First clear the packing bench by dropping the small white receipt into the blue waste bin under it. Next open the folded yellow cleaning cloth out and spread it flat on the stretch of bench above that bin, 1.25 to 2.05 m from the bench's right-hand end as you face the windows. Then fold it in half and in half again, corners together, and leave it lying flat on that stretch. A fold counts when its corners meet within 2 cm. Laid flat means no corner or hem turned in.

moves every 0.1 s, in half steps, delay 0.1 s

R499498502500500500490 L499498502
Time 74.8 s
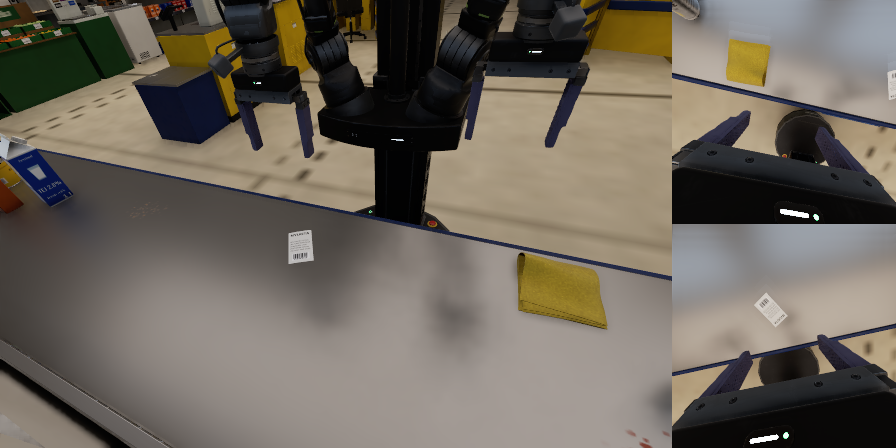C542 R467575390500600500409500540110e482495473 L567568369500600500409500541110e595489449

R500504500500504500500
R500516496500512500480
R500532489500524500500
R500548483500536500469
R501562479498546499500
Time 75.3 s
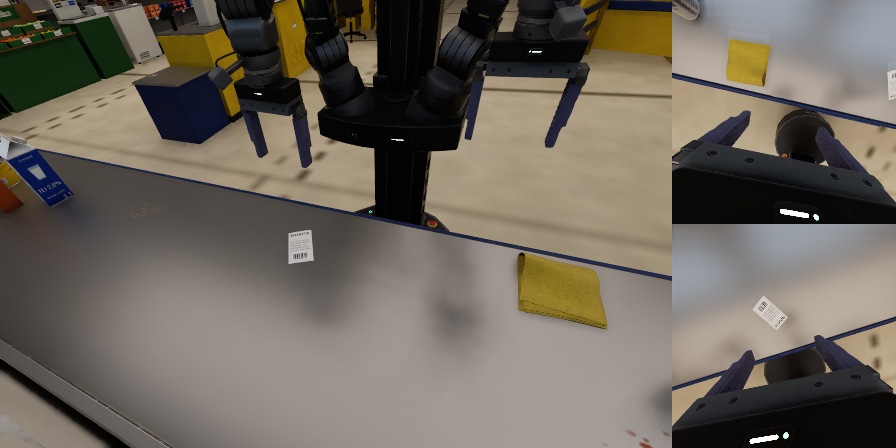C542 R467580388500600501415500552096e483497471 L567568369500600500409500541110e595489449

R501570475498552499477
R500572472500556500500
R500572472499556502486
R502574473497556501500
R502572473498554499500
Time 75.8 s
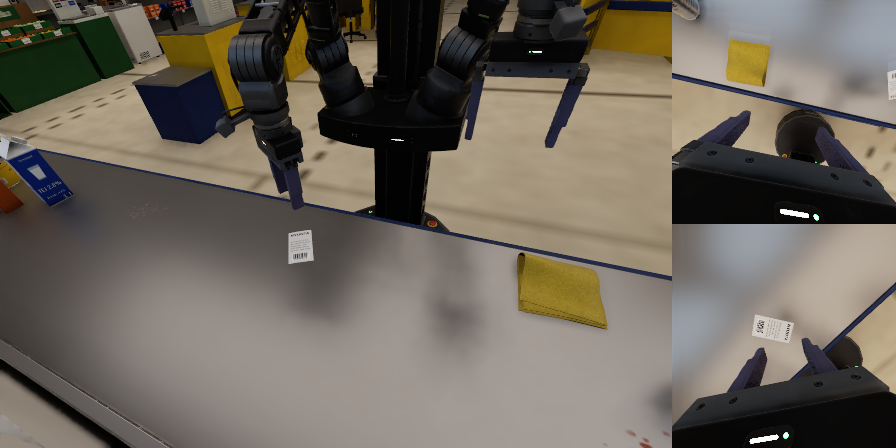C542 R468600380500600501452499587060e487506460 L567568369500600500409500541110e595489449

R500572477498550499500
R499570480497542501500
R501562487498528499500
R500552494498514499500
R499540497498506499500
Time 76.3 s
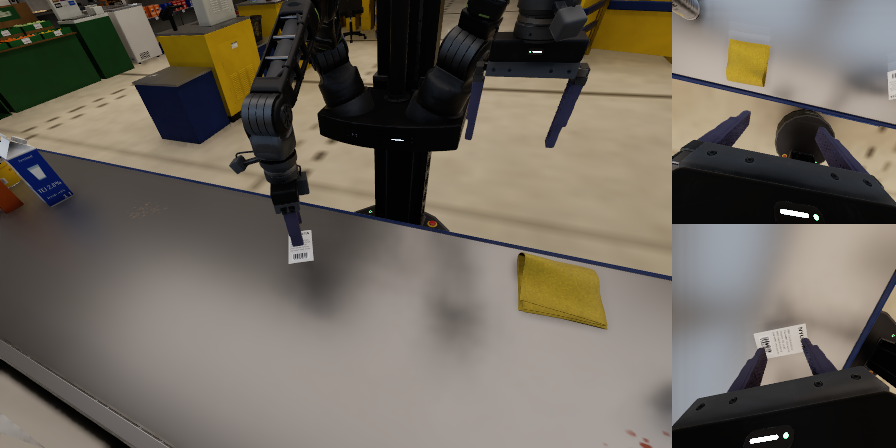C542 R468619375500600500488500599060e489517450 L567568369500600500409500541110e595489449

R500526500
R499512502
R499502504500500500500
hold
hold
R501498503
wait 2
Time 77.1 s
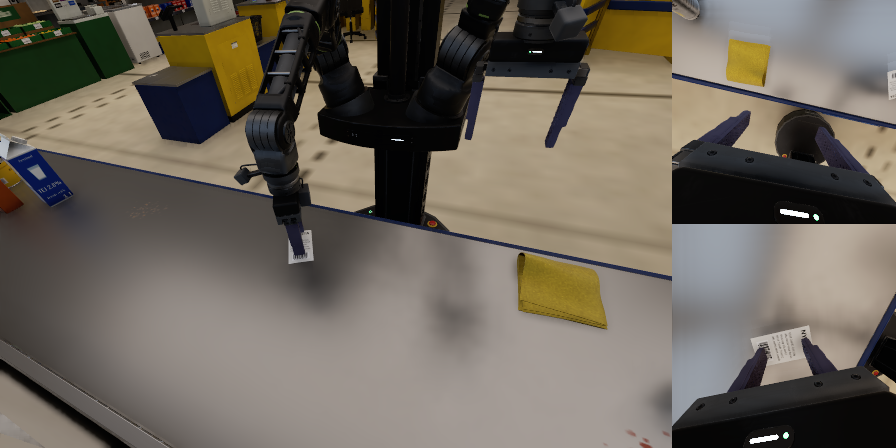C542 R468624374500600500489500599060e489520448 L567568369500600500409500541110e595489449

R500496504
hold
hold
hold
R499506502
R499516502
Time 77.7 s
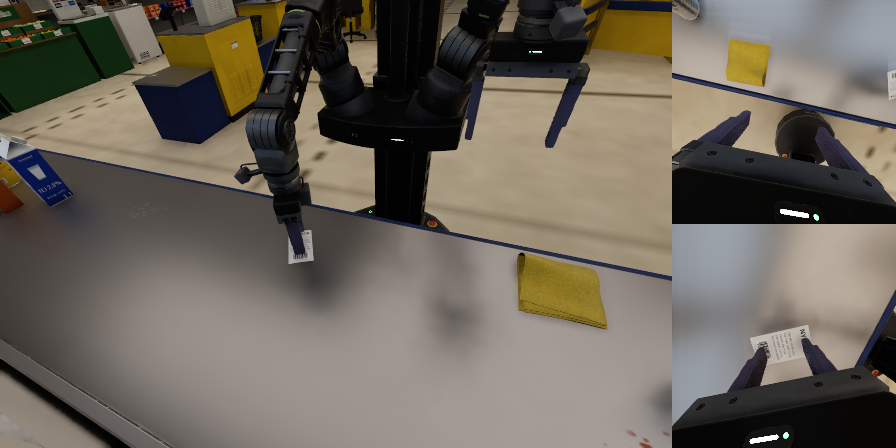C542 R468624375500600500489500599060e489520448 L567568369500600500409500541110e595489449

R501512503
R499500502
R499498502
R499500502
R499502502
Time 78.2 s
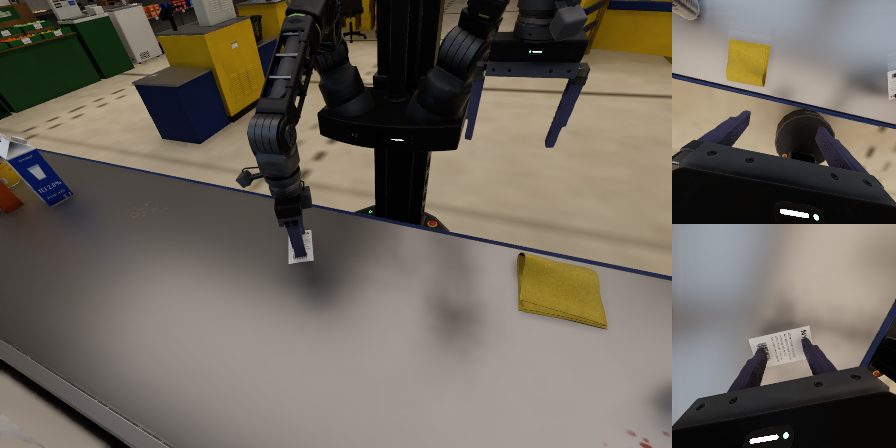C542 R468626375500600500489500599060e489521448 L567568369500600500409500541110e595489449

hold
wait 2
R499500502
R499502502
R499504502
R499504502
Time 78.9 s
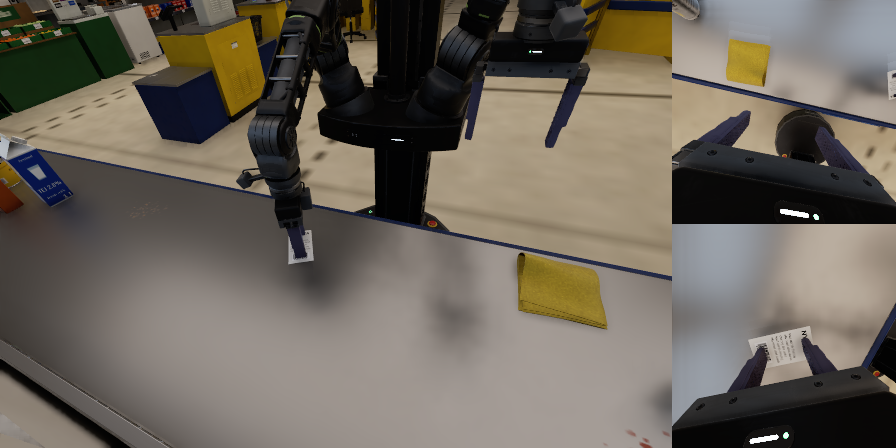C542 R468627374500600500489500599060e489521448 L567568369500600500409500541110e595489449

hold
hold
R500504504
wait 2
R499504502500500500490
R501504503
R502506505500500500490
R502504505500500500490
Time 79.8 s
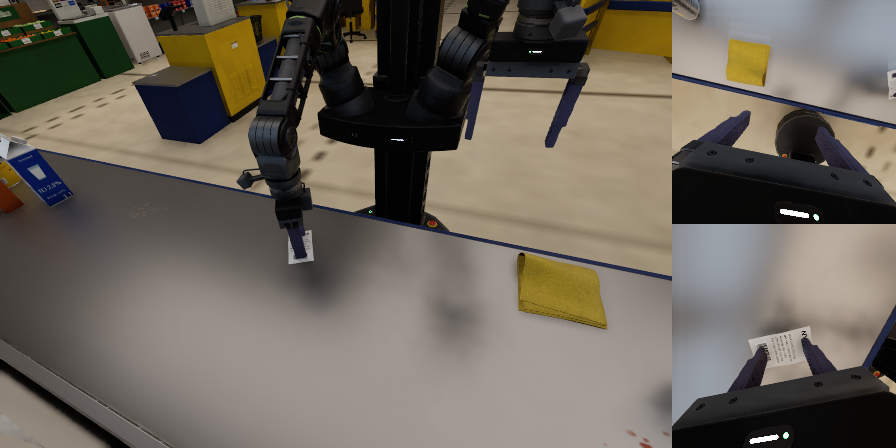C542 R468627374500600500489500599055e490522448 L567568369500600500409500541110e595489449

R503504503500500500490
R503504503500500500490
R503504503500500500490
R503504503500500500490
R503506503500500500490
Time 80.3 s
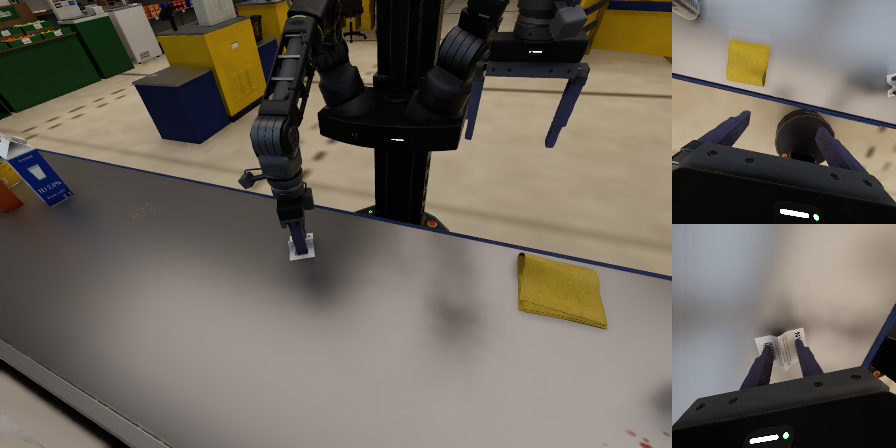C542 R469627374500600500489500599039e490521448 L567568369500600500409500541110e595489449

R502506505500500500490
R502504505500500500490
R503504503500500500490
R503506503500500500491
R503506503500500500495
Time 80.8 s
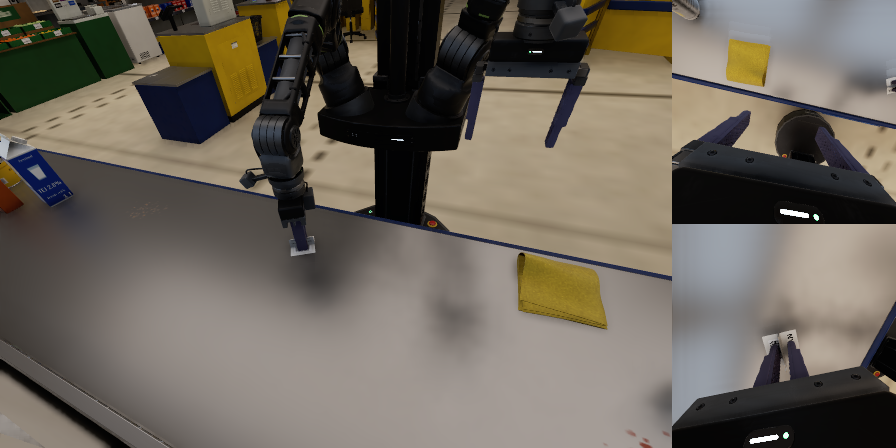C542 R470627375500600500489500599011e490521448 L567568369500600500409500541110e595489449

R501504503500500500495
R500504504
R500506504
hold
hold
R502494507
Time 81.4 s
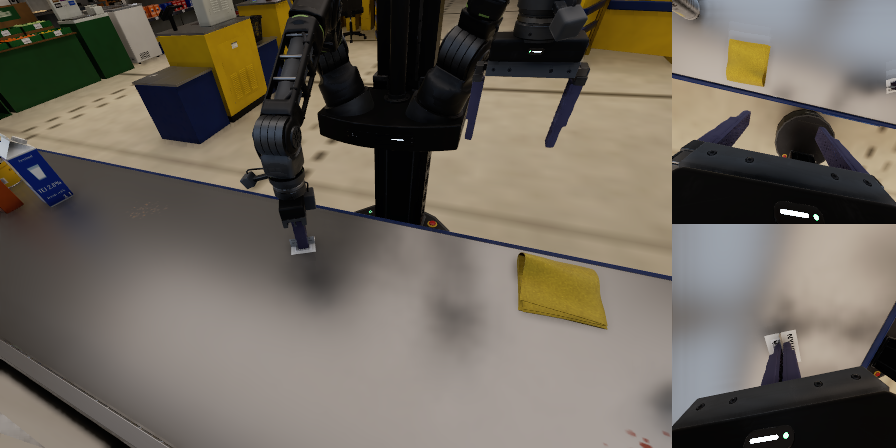C542 R470627374500600500489500599002e490521448 L567568369500600500409500541110e595489449

R502480511
R503460516500498500500
R505450527500492500500
R508456546500480500500
R509468566500468500500
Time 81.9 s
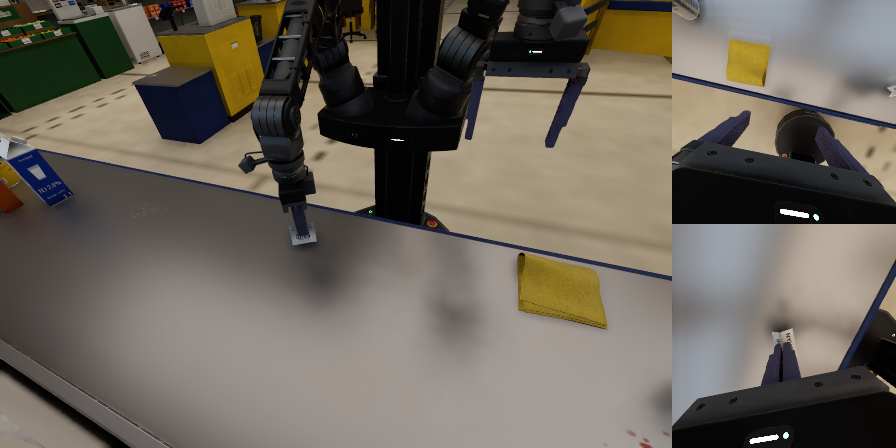C542 R471619379500600500484500599002e491515452 L567568369500600500409500541110e595489449

R509484585500458500500
R511498596501450498500
R511502600503446499500
R510502602502444501500
R510504602502446501500
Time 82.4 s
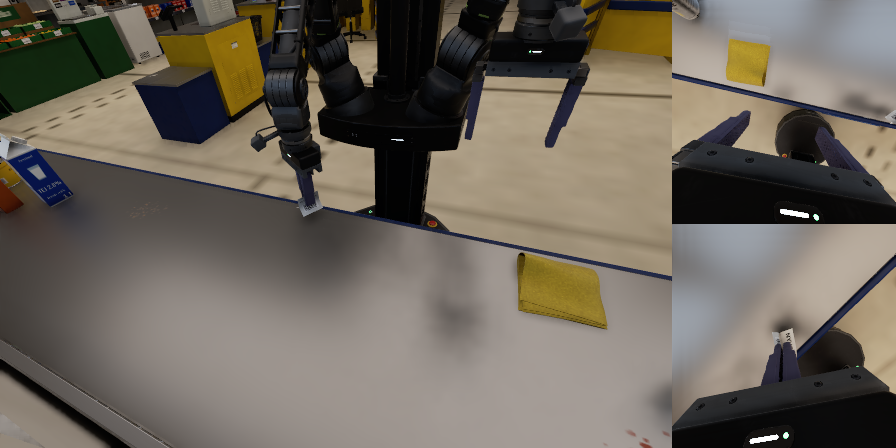C542 R474617403500600499443501582002e488499468 L567568369500600500409500541110e595489448

R511506600502446501500
R509512595500450500500
R509520585500456500500
R506542564497466503500
R503564542493478506500
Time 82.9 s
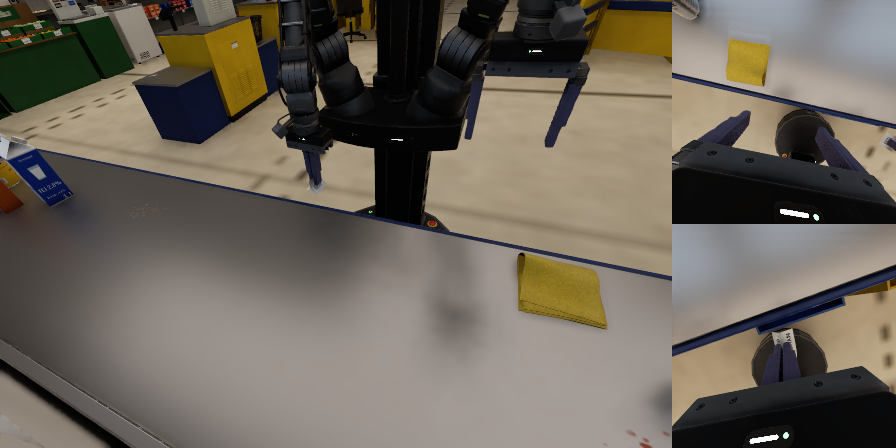C542 R476620426500600499413501550002e481489485 L567568369500600500409500541110e595489448

R500584522490490505500
R502598507487498506500
R501604503487502506500
R499602502485502507500
R498602499483500506500
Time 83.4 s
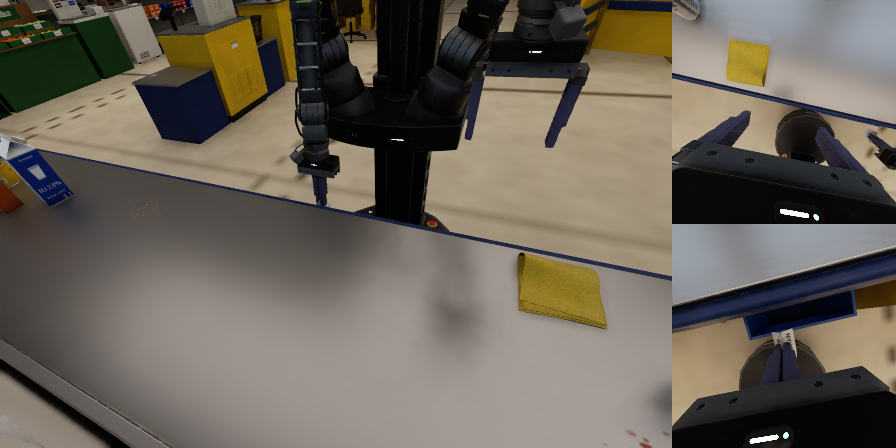C542 R477646432494599488409500541002e485497470 L567568369500600500409500541110e595489448

R499602497482500508500
R495602490477502509500
R492600482472500511500
R485594471470500512500
R481584459469502514500
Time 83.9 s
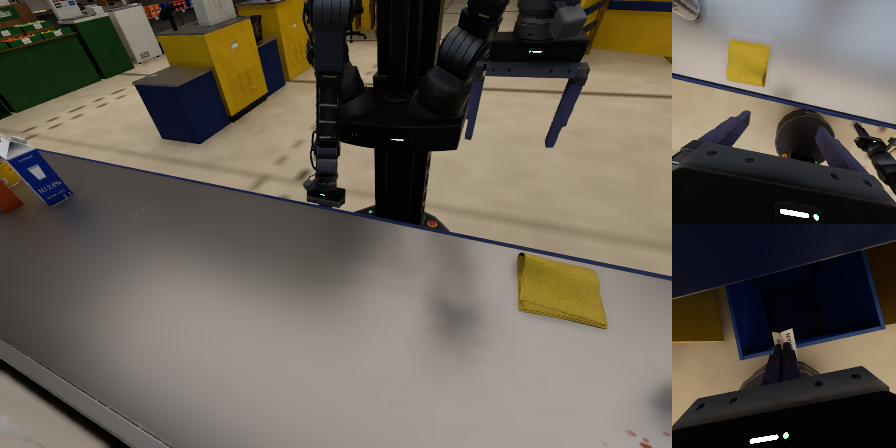C542 R475675429486594469409500540002e497524447 L567568369500600500409500541110e595489449

R477568448470502512500
R474548443474500512500
R477530453482500508500
R483516466488500504500
R490504481493500502500
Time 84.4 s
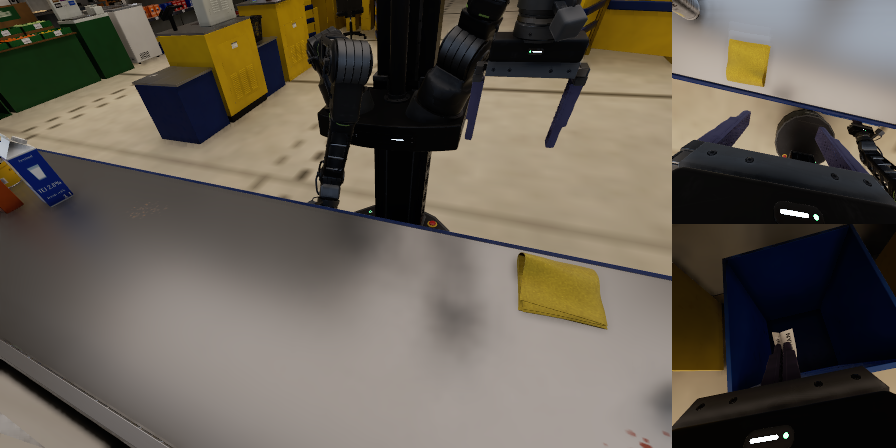C542 R470689416477583450409500541002e504550439 L567568369500600500409500541110e595489449

hold
hold
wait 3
R498502499
hold
hold
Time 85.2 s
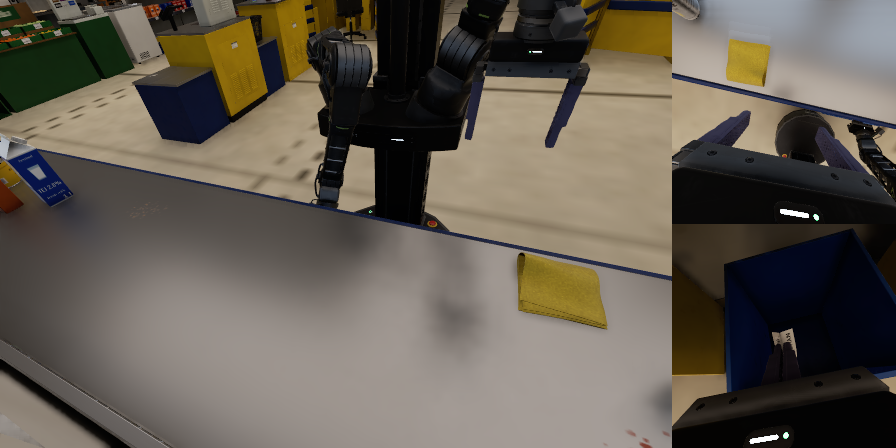C542 R469690414477582448409500541002e504552439 L567568369500600500409500541110e595489449

hold
R499498502500500500540
R499498502500500500540
R499498502500500500540
R499498502498500499540
R500498500498500499540
R499500502500500500535
hold
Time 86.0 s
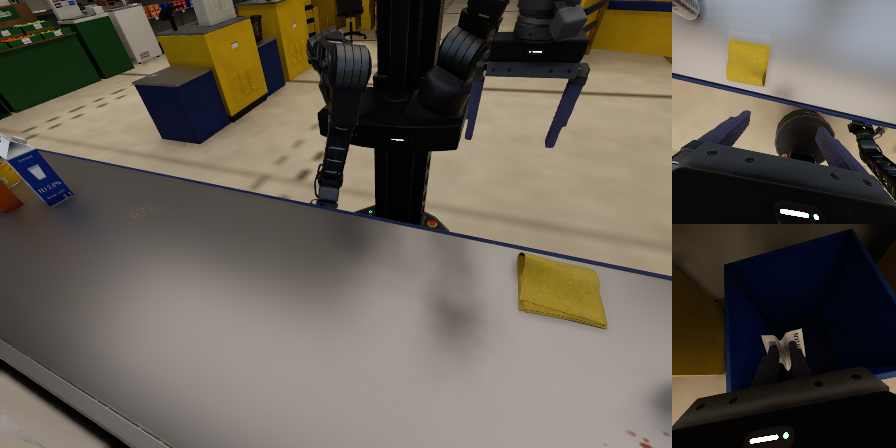C542 R469690414477582448409501541024e503552439 L567568369500600500409500541110e595489449

hold
hold
hold
R503496508502500501500
R509492521505500498500
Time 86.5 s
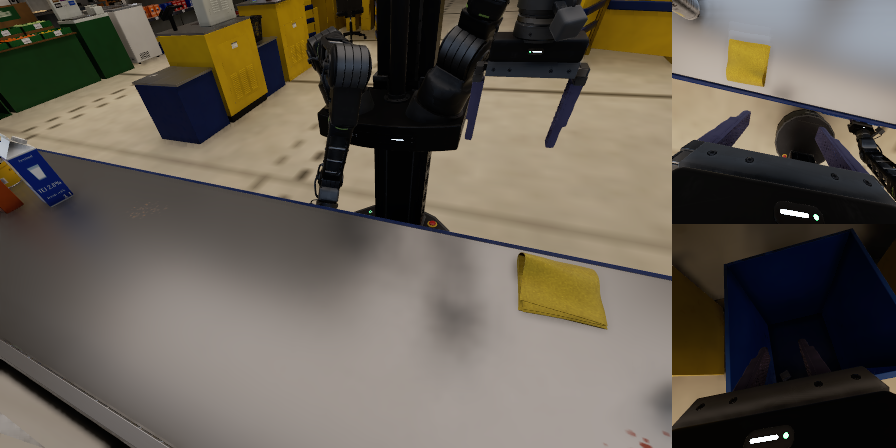C542 R469690414477582448409500541050e504552439 L567568369500600500409500541110e595489449

R514480535510500495500 L502500501500494500500
R521466551516500491500 L503504497500486500500
R524450554521500489500 L505510491500472500500
R521432551526500488500 L508516484498454499500
R517416541528500487500 L513522477498442499500
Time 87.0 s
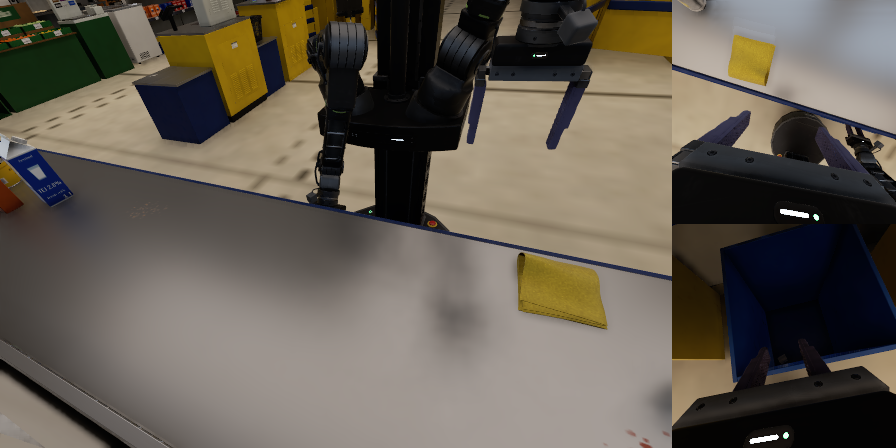C542 R473682424482589458409501541050e501539441 L568570368500600501404500529110e594489447

R511404528528500487500 L514526475500434500500
R506400517525500490500 L514528473500430500500
R502398511521500491500 L515528472498430499500
R500396506518500492500 L515528472498428499500
R499396504517500494500 L515528472499428502500
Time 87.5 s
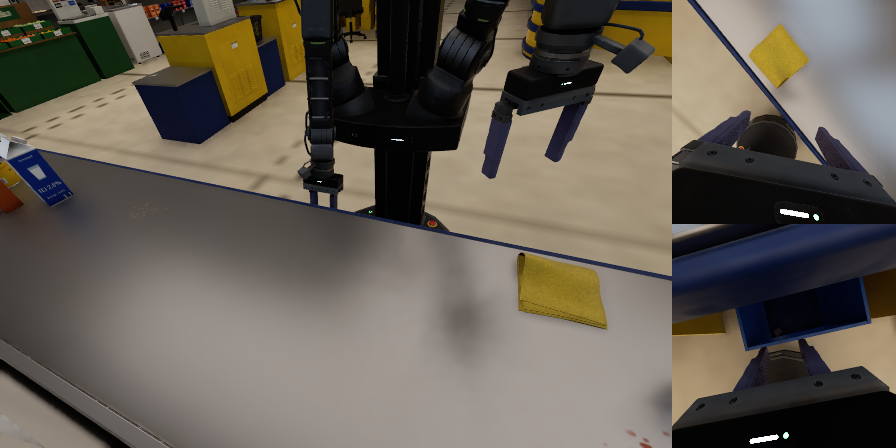C542 R477657431492598480409501541050e490507458 L572577360500600500405501468110e589491441

R499394502517500494500 L517528472499430502500
R498394499515500493500 L517526472498430499500
R496396494511500493500 L515528472498428499500
R492400486 L515528472498428499500
R484406470492496503500 L515528472498430499500
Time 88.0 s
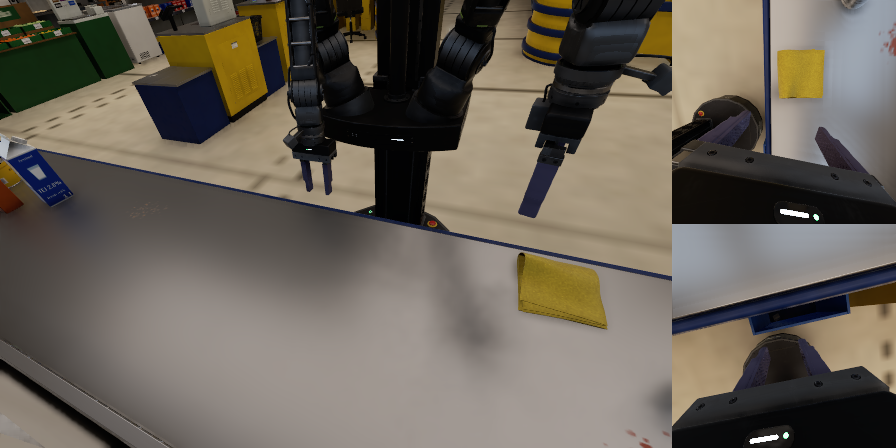C542 R476628431498600493409501541050e482490483 L576586352500600501448500415110e584495433

R476414450476492508500 L517526472500430500500
R470420433463492512500 L517526472500430500500
R463424422454490515500 L515528472498428499500
R463424417447488516500 L515528472498428499500
R465424416446488518500 L515528472498430499500
